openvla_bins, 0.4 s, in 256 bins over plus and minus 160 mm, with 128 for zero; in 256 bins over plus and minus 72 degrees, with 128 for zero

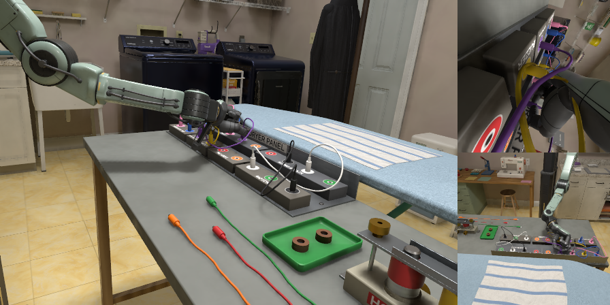R 51 -65 1089, 82 33 46, -36 -33 87, 0, tips 21 42 129, 25 66 132, 8 54 76, -13 52 68. Base. Camera 329, 6 -95 -31

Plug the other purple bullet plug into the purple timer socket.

127 138 131 128 128 128 0 128 128 128 128 128 128 128 128 128 128 128 128 128 128 128
